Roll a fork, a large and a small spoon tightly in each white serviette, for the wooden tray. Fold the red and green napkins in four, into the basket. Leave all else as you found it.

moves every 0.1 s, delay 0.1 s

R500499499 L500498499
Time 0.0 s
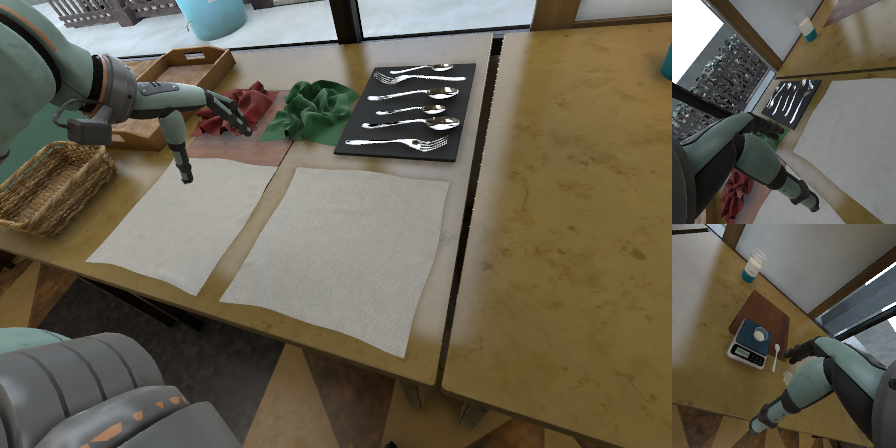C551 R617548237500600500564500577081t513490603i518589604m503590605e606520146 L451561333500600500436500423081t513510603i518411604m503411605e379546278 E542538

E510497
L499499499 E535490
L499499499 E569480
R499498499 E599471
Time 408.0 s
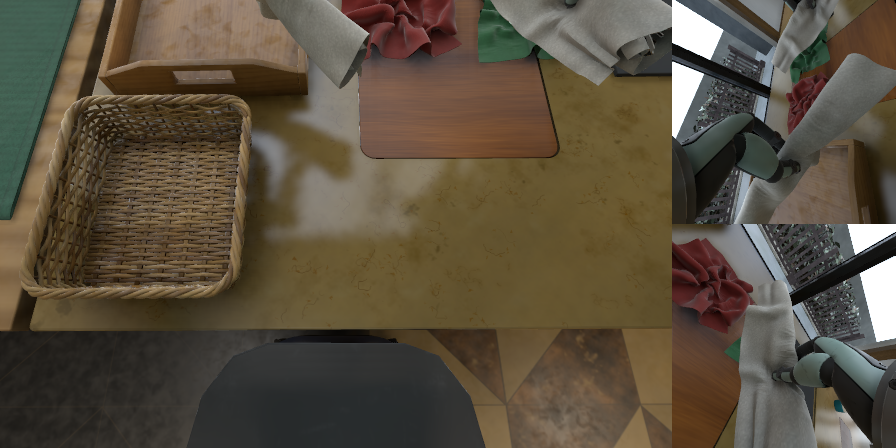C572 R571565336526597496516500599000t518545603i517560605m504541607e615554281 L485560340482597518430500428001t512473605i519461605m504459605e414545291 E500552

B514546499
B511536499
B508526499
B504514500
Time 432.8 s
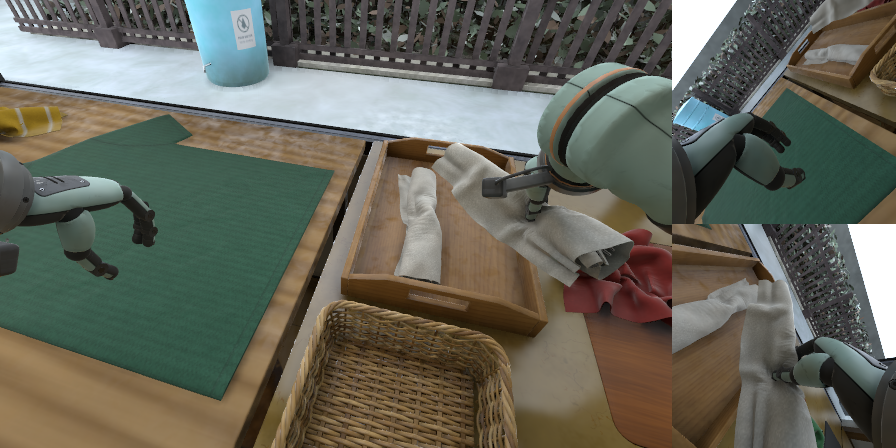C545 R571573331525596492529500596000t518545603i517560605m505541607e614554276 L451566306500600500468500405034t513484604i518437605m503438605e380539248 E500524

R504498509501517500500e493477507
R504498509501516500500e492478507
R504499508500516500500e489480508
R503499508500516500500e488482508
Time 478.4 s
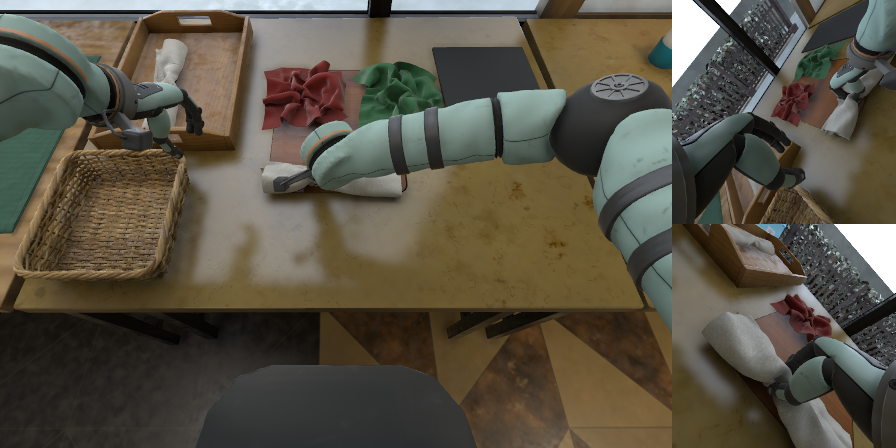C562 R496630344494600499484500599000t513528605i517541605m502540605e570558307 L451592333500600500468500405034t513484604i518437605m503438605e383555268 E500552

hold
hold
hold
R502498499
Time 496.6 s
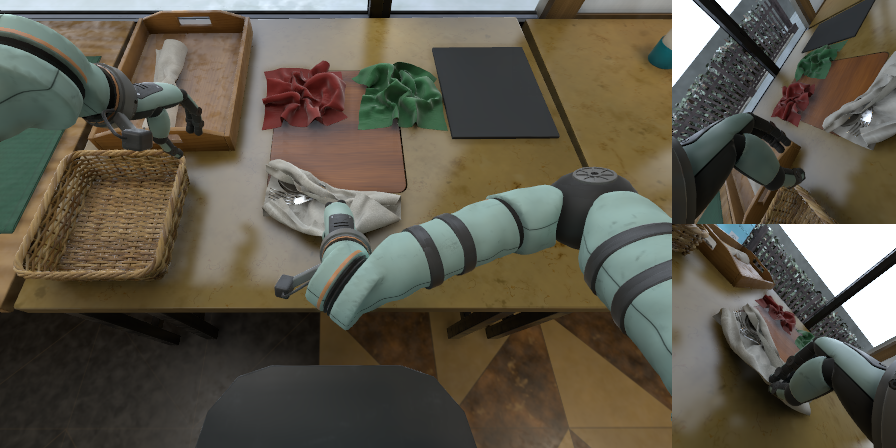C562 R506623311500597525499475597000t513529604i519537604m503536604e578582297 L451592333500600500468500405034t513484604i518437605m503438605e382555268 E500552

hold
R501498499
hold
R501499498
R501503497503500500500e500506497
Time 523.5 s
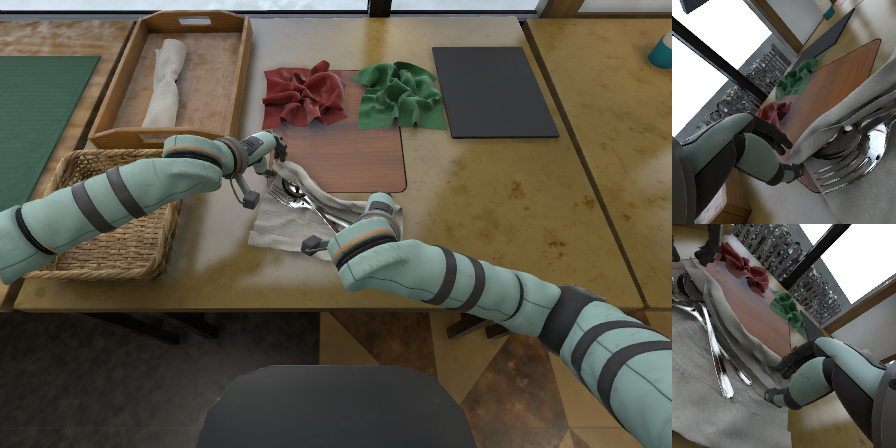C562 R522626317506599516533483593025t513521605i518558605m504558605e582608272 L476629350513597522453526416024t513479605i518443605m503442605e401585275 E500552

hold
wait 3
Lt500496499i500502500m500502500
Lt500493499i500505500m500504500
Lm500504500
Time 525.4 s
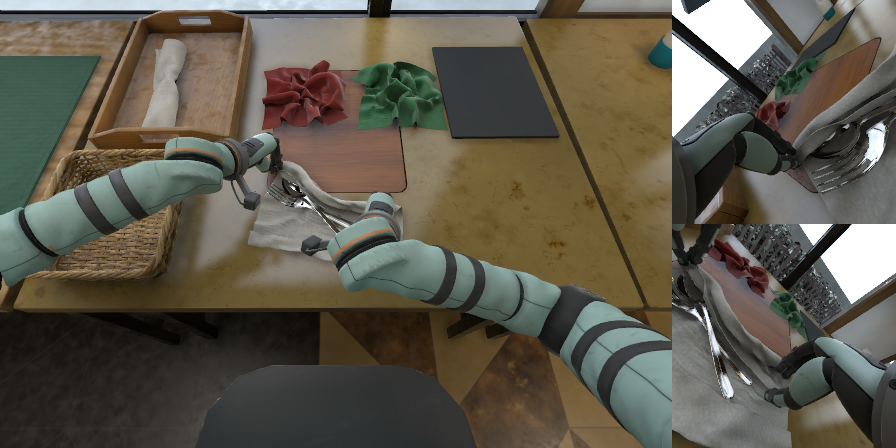C562 R522626317506599516533483593025t513521605i518558605m504558605e582608272 L476629350513597522453526416000t512467606i519458605m503459606e401585275 E500552

Lt501493498i499504499m500502499
Lt501487495i498508497m501504497
Lt502482493i498512495m501506496
Lt502481493m501507497
hold
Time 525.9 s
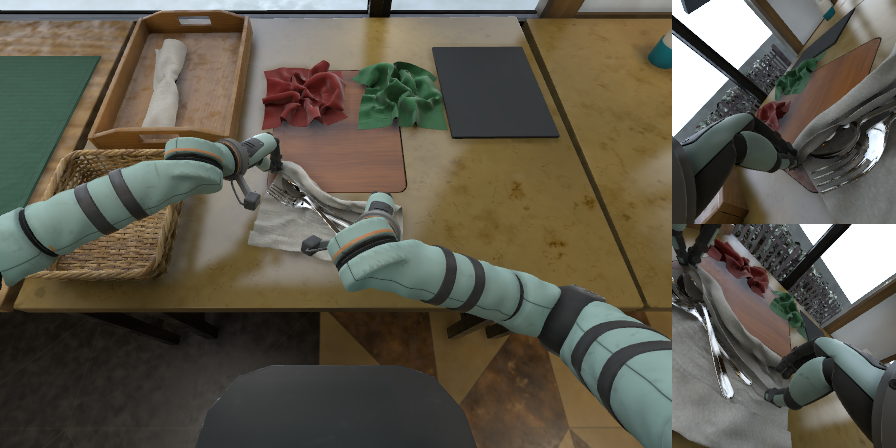C562 R522626317506599516533483593025t513521605i518558605m504558605e582608272 L476629350513597522453526416000t513466605i521461605m504460606e401585275 E500552

Lm500506497
Li495508496
hold
Li496509496
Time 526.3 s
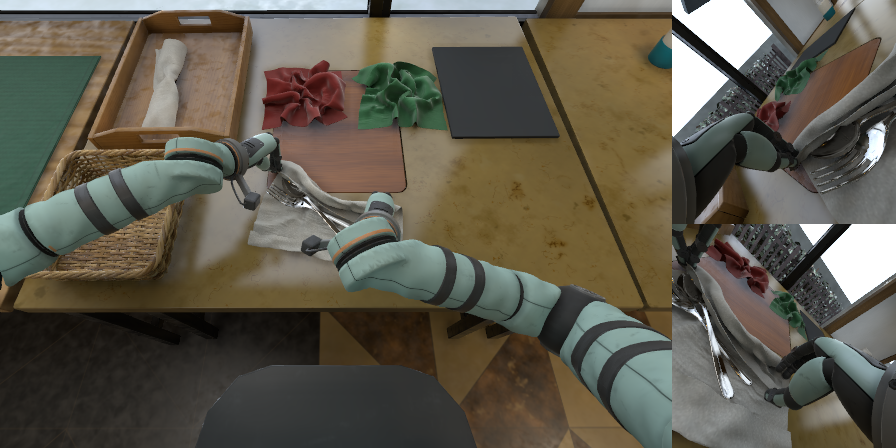C562 R522626317506599516533483593025t513521605i518558605m504558605e582608272 L476629350513597522453526416000t510465605i517461604m502460606e401585275 E500552

hold
hold
L500493498499499501500
L500488498498498501500
L500487498498497501500
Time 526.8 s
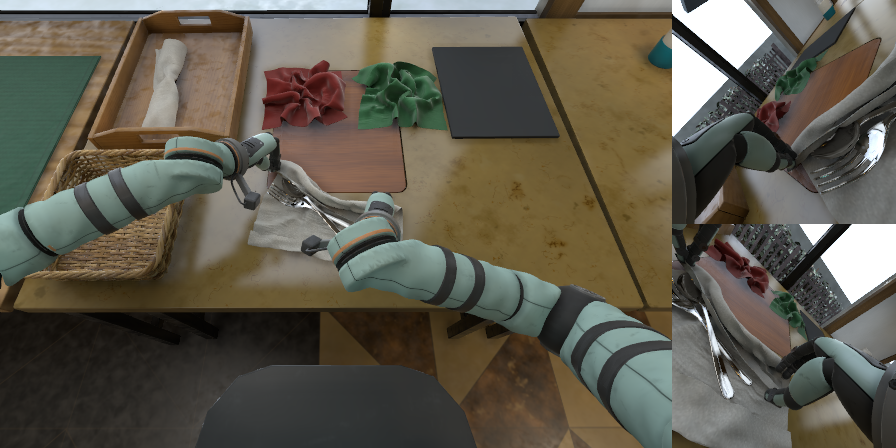C562 R522626317506599516533483593025t513521605i518558605m504558605e582608272 L476628350512597522454525415000t509465605i516461604m502460606e401584276 E500552

L500487497498497502500
L500486497497497502500
L500486498497497501500
L500487498498497501500
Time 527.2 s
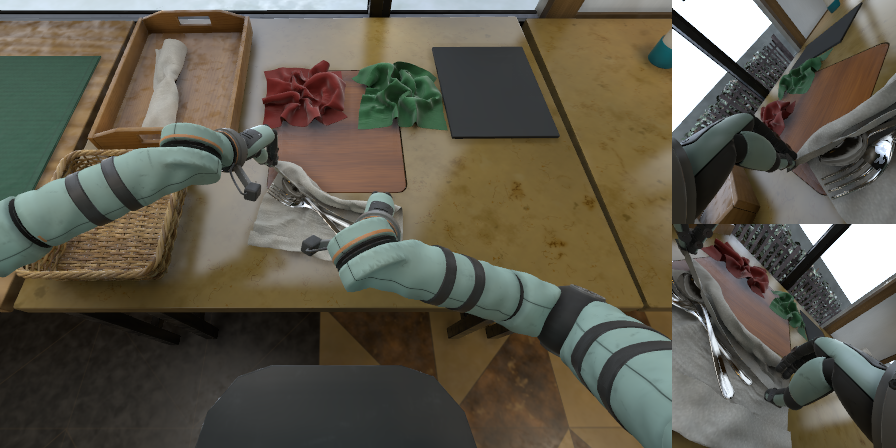C562 R522626317506599516533483593025t513521605i518558605m504558605e582608272 L476623349510598518457521412000t509465605i516461604m502460606e400581278 E500552

L500487498498497501500
L500486498498497501500
L500486498497497502500
L500487497497497502500
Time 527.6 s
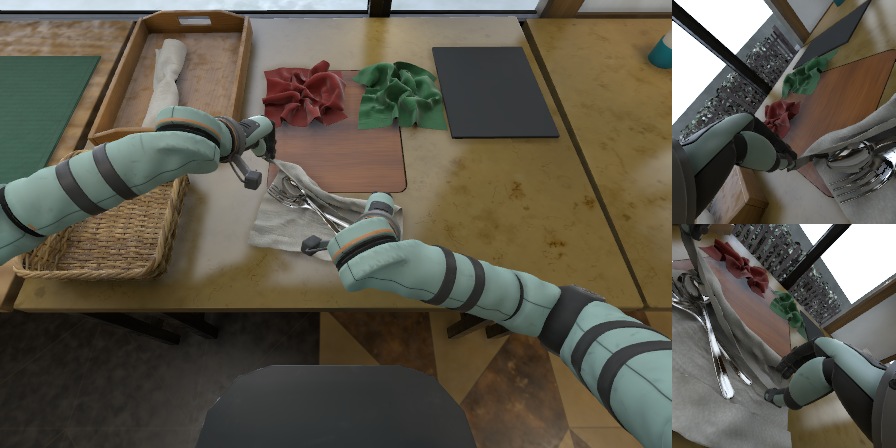C562 R522626317506599516533483593025t513521605i518558605m504558605e582608272 L475617348507599515461517409000t509465605i516461604m502460606e401579280 E500552

L500488497498497501500
L500492498
hold
hold
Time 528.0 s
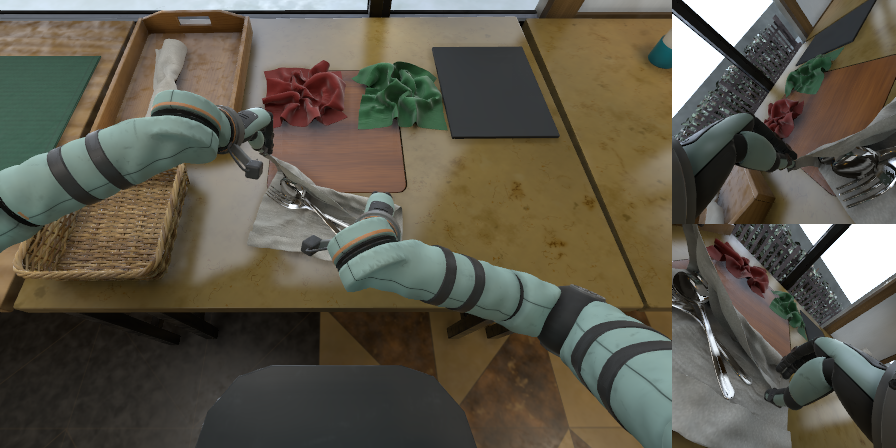C562 R522626317506599516533483593025t513521605i518558605m504558605e582608272 L475614348506599513464514408000t509465605i516461604m502460606e401577281 E500552

hold
hold
L500495501499500501500
L500492502498500501500
L500491503497500501500
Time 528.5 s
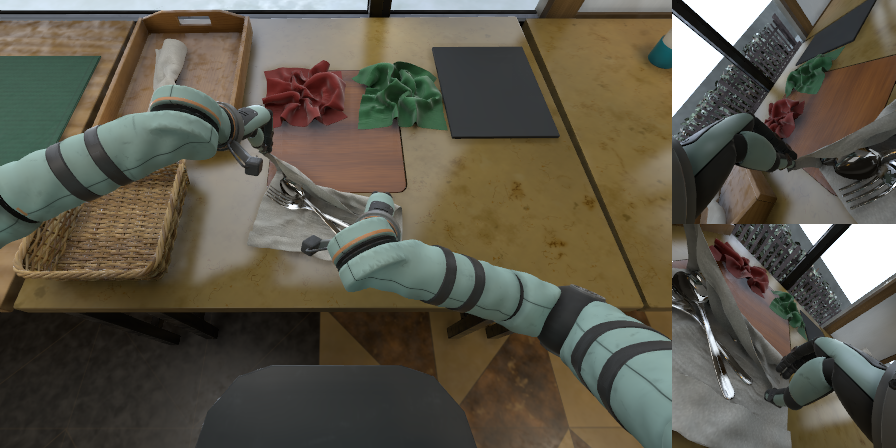C562 R522626317506599516533483593025t513521605i518558605m504558605e582608272 L475613348505599511464512408000t509465605i516461604m502460606e401576282 E500552

L500491503497500501500
L500491503497500501500
L500491503497500501500
L500491503498500501500
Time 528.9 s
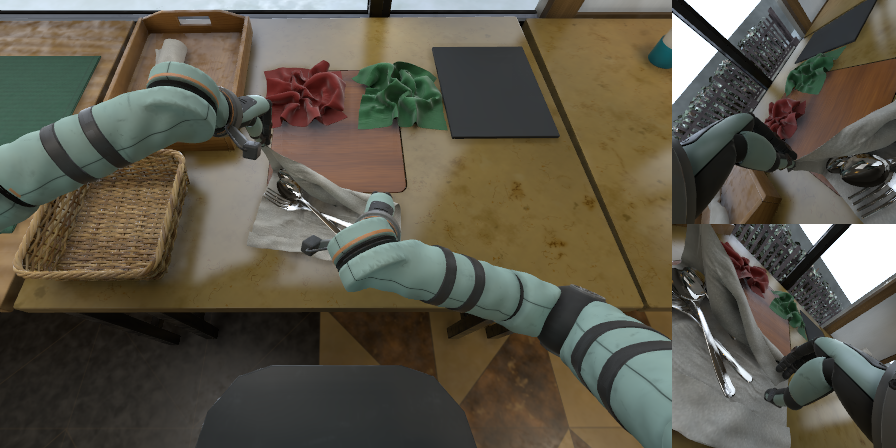C562 R522626317506599516533483593025t513521605i518558605m504558605e582608272 L475609350503600507464507407000t509465605i516461604m502460606e402572285 E500552

L500492502498500501500
L501494501
hold
hold
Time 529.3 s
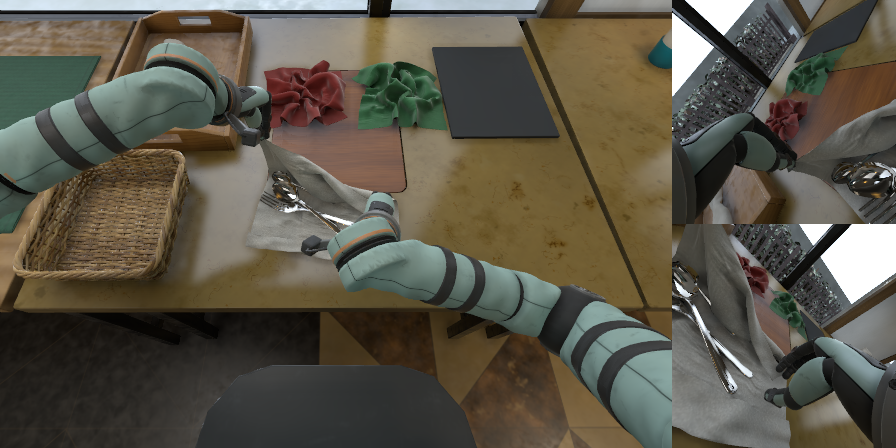C562 R522626317506599516533483593025t513521605i518558605m504558605e582608272 L475608351503600505463505407000t509465605i516461604m502460606e403571286 E500552

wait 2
Re503494508
Re508484519
Re510476527 L500498499
Re509470530
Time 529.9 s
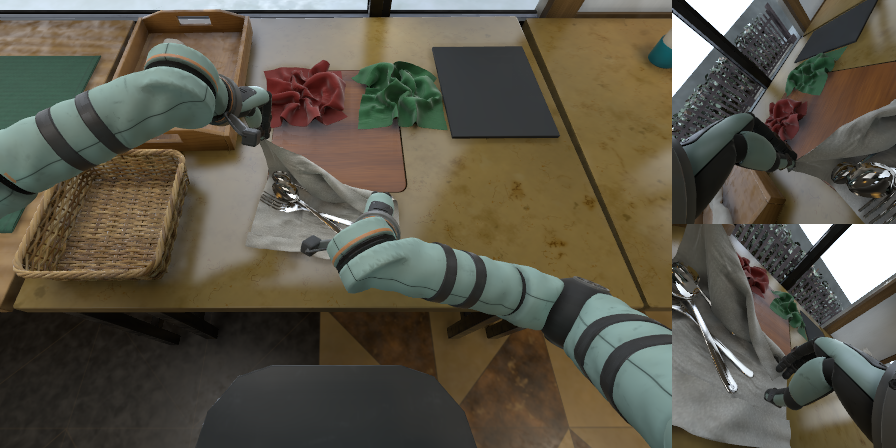C562 R522626317506599516532483593025t513521605i518558605m504558605e585602279 L475608351503600505463505407000t509465605i516461604m502460606e403571286 E500552

Re507467530
Re504476521
hold
hold
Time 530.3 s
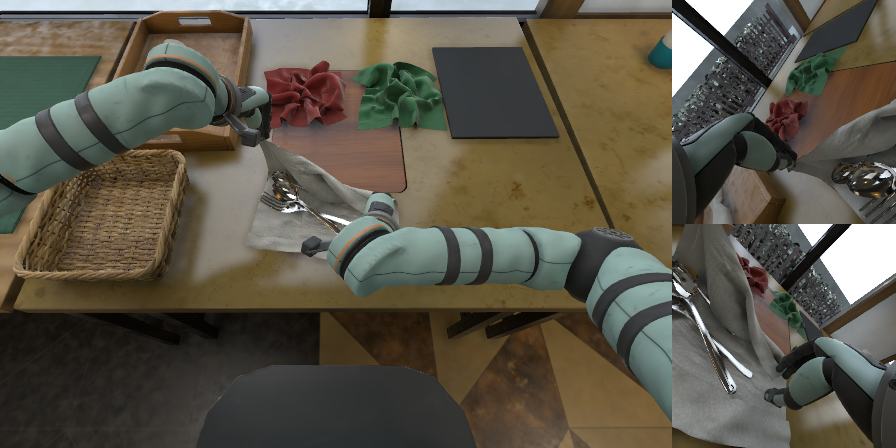C562 R522626317506598516533483593025t513521605i518558605m504558605e586594287 L474608351503600505463505407000t509465605i516461604m502460606e403571286 E500552

hold
R501496505496502501500t500503499m500499500
R502494512493504503500t500505499i500496500m500495500
R502492514492504503500
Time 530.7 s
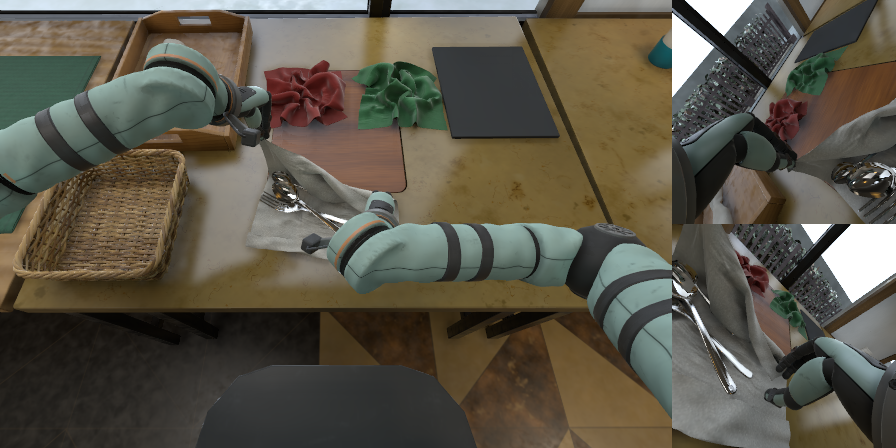C562 R522625319505599512535487593024t513522605i518558605m504558605e586592288 L474608351503600505463505407000t509465605i516461604m502460606e403571286 E500552

R502493514492504503500t500503500
R502496513493504503500t500501500i499500500m500500499
R502500511494503503500t500505499i500497500m500499500
R502501511495503503500t500499500i500501500m500500501
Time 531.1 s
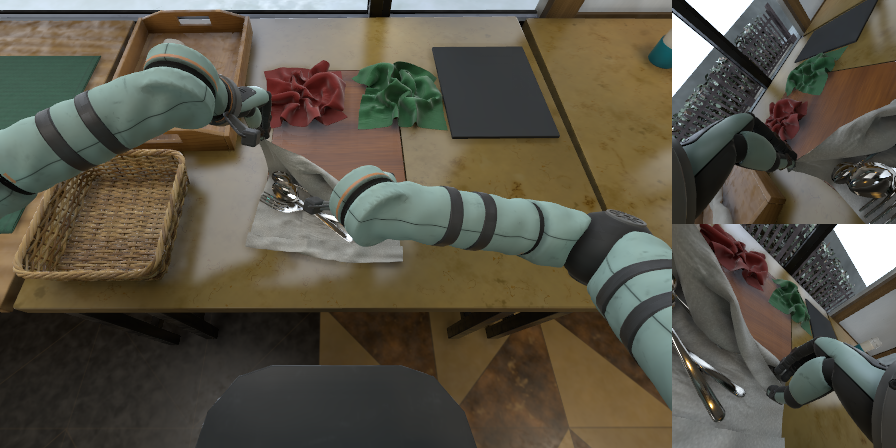C562 R523624324501600500541500591016t513526604i517555605m504554605e586589290 L474608351503600505463505407000t509465605i516461604m502460606e403571286 E500552

R502502510496503503500t500504499i500497499m500498500
R501503505498502501500t500498501i500499500m500499500
R500504500t500503500i500498500
R500504499500500500500t500507498i500495499m500498499
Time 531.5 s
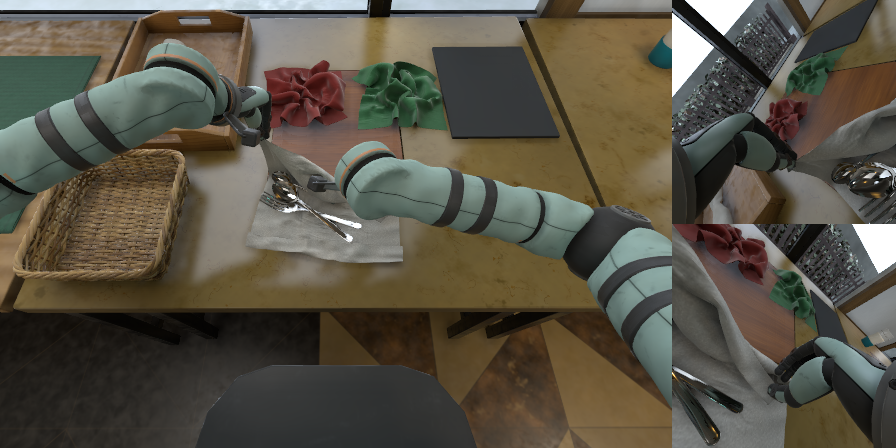C562 R523626328498600495544505590013t513527604i518553605m504553605e586589290 L474608351503600505463505407000t509465605i516461604m502460606e402571286 E500552

R500504498t500498500i500501500m500501500
R501504498i500502501
R501504498
R500504498
